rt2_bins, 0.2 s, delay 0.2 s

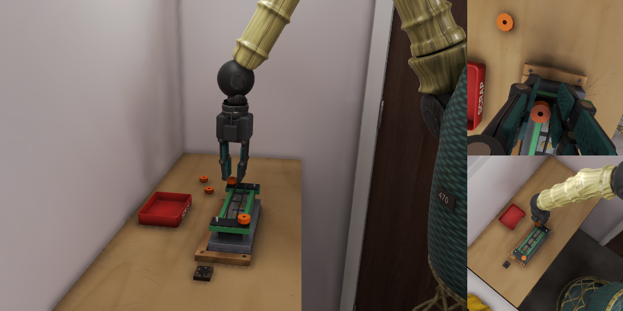R 578 -283 984, 1 1 -100, -96 29 -1, 24. Camera 631 663 1364, -5 -94 -34, -100 5 1

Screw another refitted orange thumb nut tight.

0 127 128 128 128 127 119 205
